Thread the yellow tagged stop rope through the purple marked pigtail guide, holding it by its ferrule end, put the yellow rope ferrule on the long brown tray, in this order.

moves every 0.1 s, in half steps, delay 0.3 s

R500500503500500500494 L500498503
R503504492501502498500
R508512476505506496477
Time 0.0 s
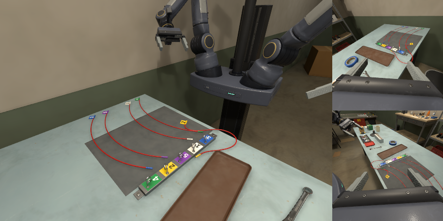C531 R511540447519547414404491474110e547467541 L601555346410543507520526595110e655479402

R513526448510512493500
R521542419517518490467
R528554399519522487500
R532560390519526487478
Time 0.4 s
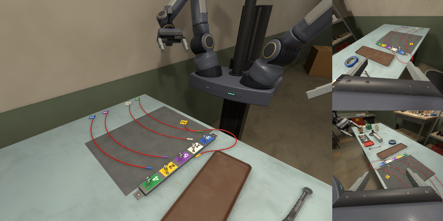C531 R512542443517549414403493477095e545467541 L601555347410543507520525595110e655479402

R528552407517524490500
R522536435512518494500
R515524459508514496500
R513522465508512496500e459516461
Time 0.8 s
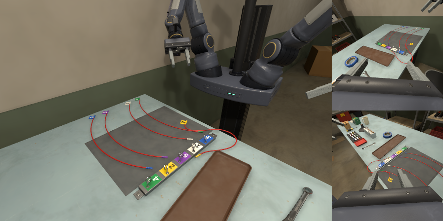C531 R518554422509559420400505492052e530468530 L601555346410543507519525595110e655479402

R512522462508510496500e440530464
R510524458508512496488e430538460
R520540435512520494500
R529554408513528492477
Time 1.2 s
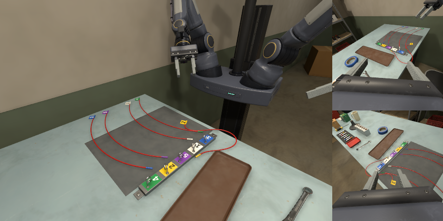C531 R522560412503564424400508502052e520470518 L601555346410543507519525595110e655479403

R537566394516534492500
R536568395516538494475
R537572398516542494500
R532574405515544496500
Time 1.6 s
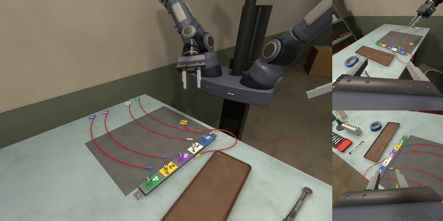C531 R526570396495571430403512519035e506481500 L601555346410543507519525595110e655479403

R527576411514546501500 L500498503
R525580414515552503500
R517578428514556505500
R509572447510558507497
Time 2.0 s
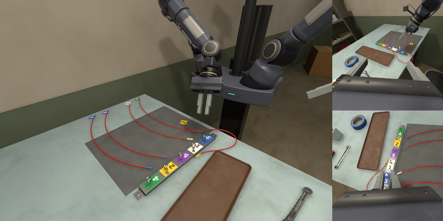C531 R533585375479580444414511549017e509495468 L601555346410543507519525595110e655479403

R500552473506546509500
R497534490503532510497
R496512499501516506497
hold
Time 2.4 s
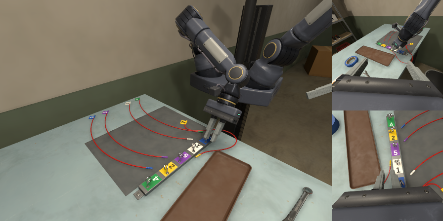C531 R537601361457583465439503579017e526513444 L601555346410543507519525595110e655479403

hold
hold
hold
hold
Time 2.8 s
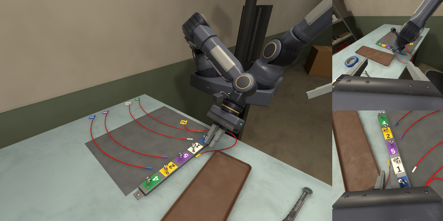C531 R536604361451582471448500585014e532519439 L601555346410543507520525595110e655479403

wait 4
R498510503500498500500
R496522502
R494530501500496500500
R494530501
R496522502
R497514500
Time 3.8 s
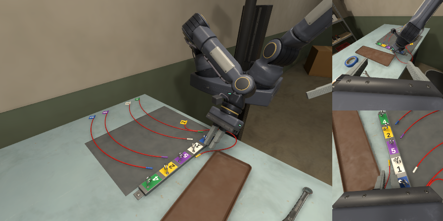C531 R536607360451582470447500585014e532520439 L601555346410543507520525595110e655479403

hold
R499500502
R500498503497500500486
hold
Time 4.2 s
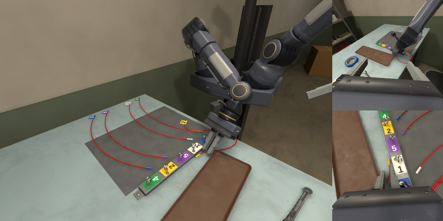C531 R535612360452582469446500584014e532523438 L601555346410543507520525595110e655479403

R500498503500500500500
hold
hold
hold
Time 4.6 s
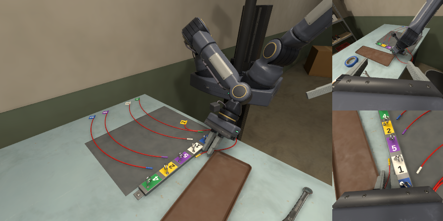C531 R535612360452582469446500584014e532523438 L601555346410543507520525595110e655479403

hold
hold
R496484505
R493468507
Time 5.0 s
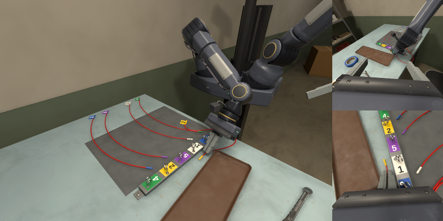C531 R535612360452582469446500584003e532523438 L601555346410543507520525595110e655479403

R489446512500498500500
R485434514500496500500
R482424514500492500500
R481424516502490501500
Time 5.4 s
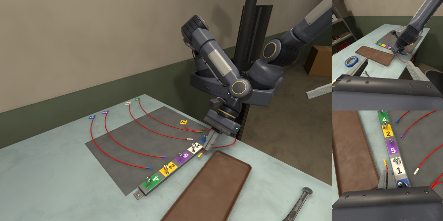C531 R534608361452582469446500584003e531521439 L601555346410543507520525595110e655479403

R477416515502484501500
R474414516503478502500
R468414517502472504500
R466414517502466504500
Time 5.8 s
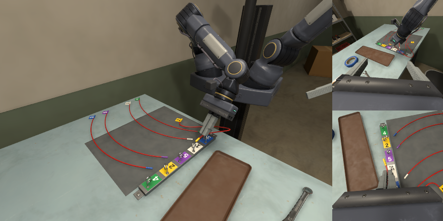C531 R530592363453582466440499580003e526510445 L601555346410543507520525595110e655479403

R461416516502456504500
R458420517504446505500
R457434516503440507500
R461448514501438508500
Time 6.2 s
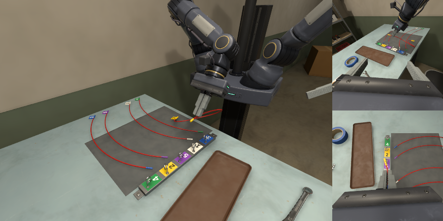C531 R524575366460581458424496565003e518500456 L601555346410543507520525595110e655479403

R463462510500438507500
R467474508500442507500
R471484506500452507500
R482492504499468504500
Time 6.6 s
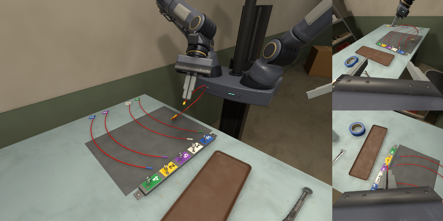C531 R516563368474581447406492532003e506494471 L601555346410543507520525595110e655479403

R492496504499482502500
hold
hold
hold
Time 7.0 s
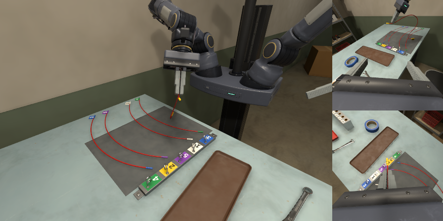C531 R510559369490580441401487499003e497498479 L601555346410543507520525595110e655479402

R499500502
hold
hold
hold
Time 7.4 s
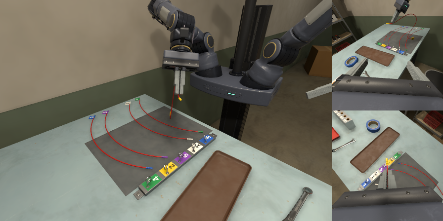C531 R510559369492580440401487496003e496499480 L601555346410543507520525595110e655479402

hold
hold
hold
hold
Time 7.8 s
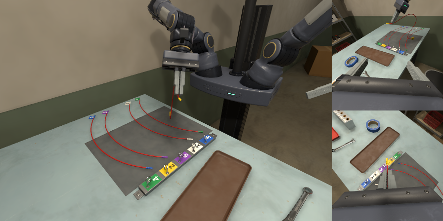C531 R510559369492580440401487496003e496499480 L601555346410543507520525595110e655479402

hold
hold
hold
R499498504499498502500
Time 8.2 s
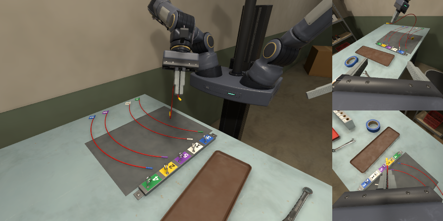C531 R510559369492580440401487496003e496499480 L601555346410543507520525595110e655479403

R496498505499488502500
R491500506499478502500
R483506507498462503500
R477512508496450505500
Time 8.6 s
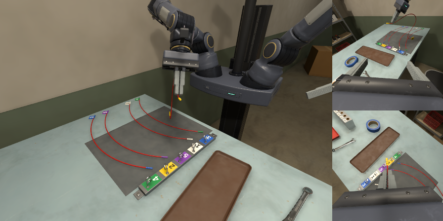C531 R510559369492579440401486495003e496499480 L601555346410543507520525595110e655479402

R475522507496446505500
R476528502496446505500
R476540500496444505500
R477552498495446504500
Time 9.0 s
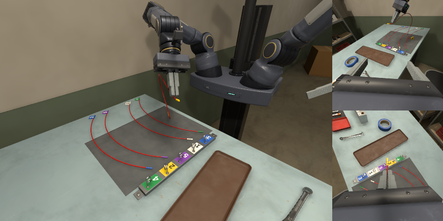C531 R506561370508579439407484467003e489507483 L601555346410543507520525595110e655479402

R480560493495454504500
R483566493495460504500
R489566492495468504500
R491564491496476502500
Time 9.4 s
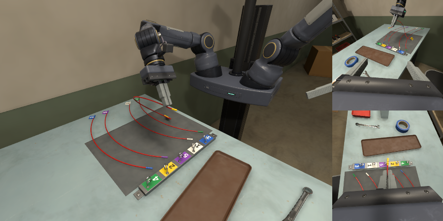C531 R501571370529578444427480435003e482524482 L601555346410543507520525595110e655479403

R494560491499482502500
R497554490499486502500
R500550493499490502500
R500550493499494502500
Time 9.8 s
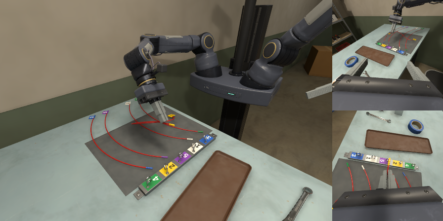C531 R498585367540576449443477421003e482539476 L601555346410543507519525595110e655479403

R500548493499496502500
R502544494
R504540495500498500500
R504536495500498500500
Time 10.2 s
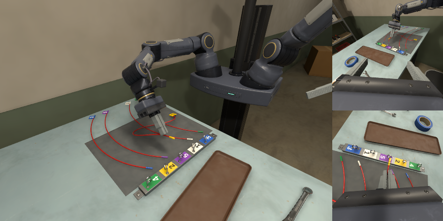C531 R498596365542577452449476417003e484547472 L601555346410543507519525595110e655479403

R502526497
R500514500
R500506503
hold
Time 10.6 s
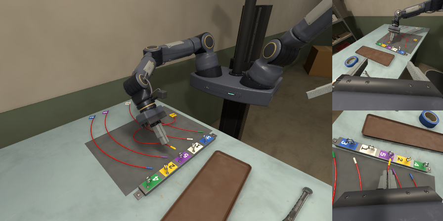C531 R499605363543577452450476417003e486552469 L601555346410543507520525595110e655479403

hold
hold
R503500500
R506502495
R510504493
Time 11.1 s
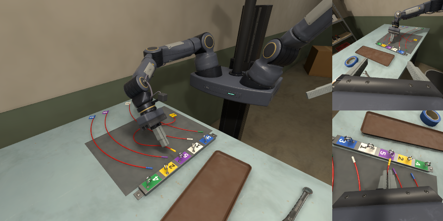C531 R499606363543577452450476417003e486554469 L601555346410543507520525595110e655479403

R513504492
R514500491
R515496486
R515496486
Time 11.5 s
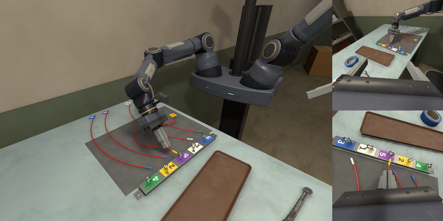C531 R500607362543577452450476417003e487554467 L601555346410543507520525595110e655479403

R515496486500498500500
R513494485499494502500
R513494485500490503500
R513494485502488504500
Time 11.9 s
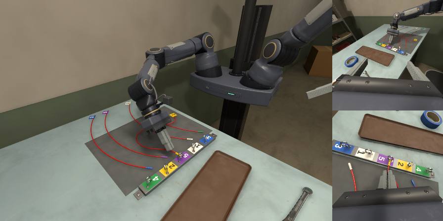C531 R503607359543577452450476417003e489554465 L601555346410543507520525595110e655479403

R514496488502488504500
R513496489500490503500
R510496493499494502500
R507496497500496500500
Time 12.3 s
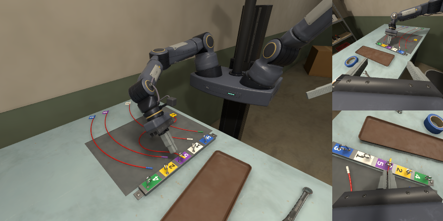C531 R506606355545578456456476413003e494554458 L601555346410543507519525595110e655479403

hold
hold
hold
R499498504500500500533
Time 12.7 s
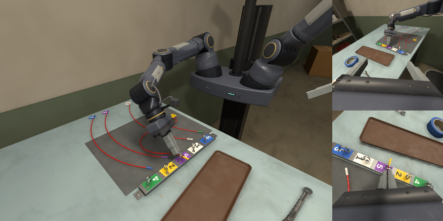C531 R508606353546578459461476411003e498553454 L601555346410543507520525595110e655479403

hold
R500498503
hold
hold
hold
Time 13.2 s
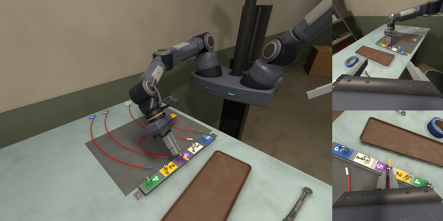C531 R508606353546579459462476411016e498553454 L601555346410543507520525595110e655479403

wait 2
R507498497501508498500
R514498491504516498500
R521498488505522496500
R524498483506526495500
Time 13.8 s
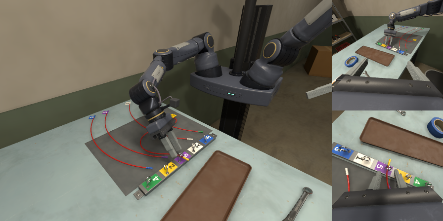C531 R508606353546579459462476411036e498553454 L601555346410543507520525595110e655479403

R523500485506530495500
R523500485507530493488
R515502489506528492500
R511500491505524494464
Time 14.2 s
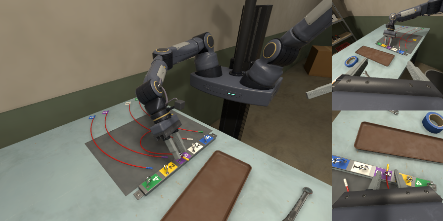C531 R512606350542579455448481417036e498553454 L601555346410543507520525595110e655479403

R504500498502514497500
hold
hold
hold
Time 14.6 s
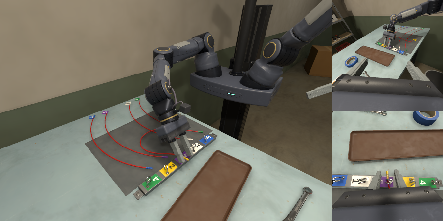C531 R516607347536579451431487428036e498551454 L601555346410543507520525595110e655479403

hold
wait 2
R508496496499502502500
R518496486
R530494475497504500500
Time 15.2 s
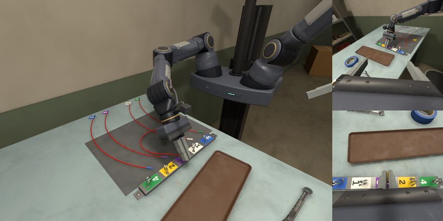C531 R516607347536579451430488430005e498551454 L601555346410543507520525595110e655479403

R539494466497504500500
R542496462496504502500
R545494458498506503500
R548494458498506503500
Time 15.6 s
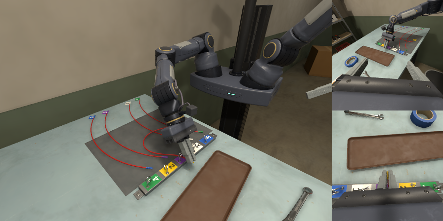C531 R519606344535579450429487431005e501551451 L601555346410543507520525595110e655479403

R553494457495506504500
R556494457495508504500
R560494457494508505500
R568496460495506506500
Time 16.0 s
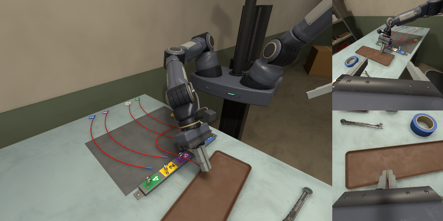C531 R530606334531579447427485434005e511550444 L601555346410543507520525595110e655479403

R568500475497500508500
R561506507503486507500
R548514540506474505500
R527516559510466503500
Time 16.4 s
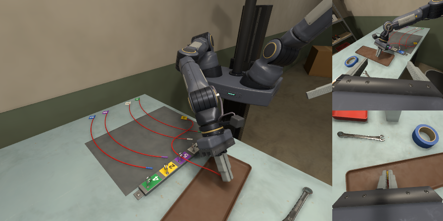C531 R544605325526578443424480438005e524550437 L601555346410543507519525595110e655479403

R511514560512466501500
R504510552512470501500
R501510543510474500500
R499506532507482500500
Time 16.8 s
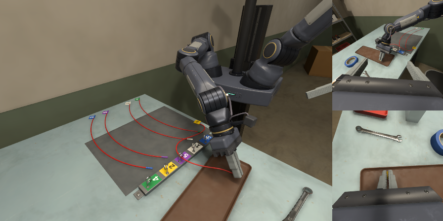C531 R552608332532582453438481424005e524550437 L601555346410543507520525595110e655479403

R499504522504490501500
hold
hold
hold
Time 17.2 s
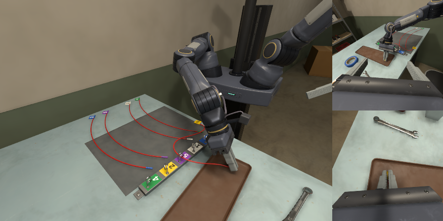C531 R552610340539585464451485414005e521551439 L601555346410543507520525595110e655479403

R500498503500500500517
hold
hold
hold
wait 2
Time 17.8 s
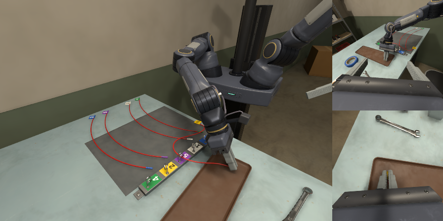C531 R552611340539585465452486413005e521551439 L601555346410543507520525595110e655479403

R499488504500500500507
R499474504
R494448508500500500514
R491422513
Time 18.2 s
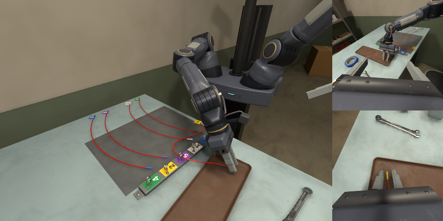C531 R552611340539585465452486413022e521551439 L601555346410543507520525595110e655479403

R480404520498500499520
R474396526
R473408527500500500513
R479432522
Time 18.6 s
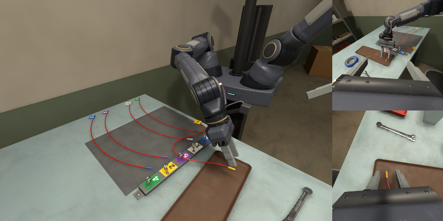C531 R551601341539585465452486413043e518546440 L601555346410543507520525595110e655479403

R487462515
R494482508
hold
hold
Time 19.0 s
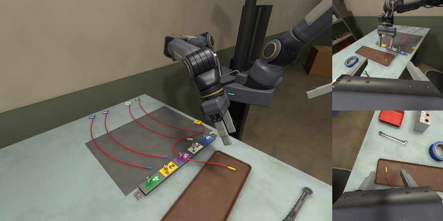C531 R546583346539585464452486413070e511536444 L601555346410543507520525595110e655479403

hold
hold
hold
hold
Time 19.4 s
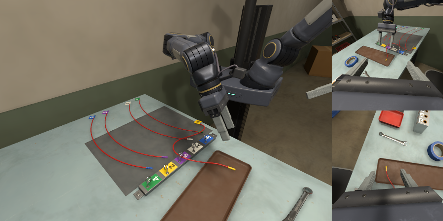C531 R545581346539585465452486413070e511535445 L601555346410543507520525595110e655479403

hold
hold
hold
hold
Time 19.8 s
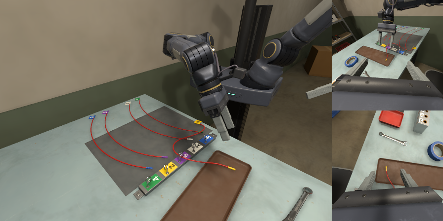C531 R545581346539585465452486413070e511535445 L601555346410543507520525595110e655479403

hold
